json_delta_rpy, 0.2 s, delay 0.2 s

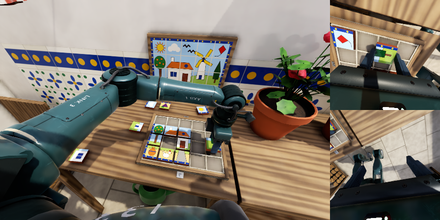R 303 -286 1081, 0 0 -100, 0 -100 0, 110. L 468 -21 853, 0 1 -100, -98 -20 0, 51. Base. Head 22 41. Camera 107 31 1297, 70 28 -66, 37 -93 0

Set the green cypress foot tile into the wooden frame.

{"left": {"position": {"x": 0.3, "y": -0.2, "z": -0.4}, "grip": 0.39}}
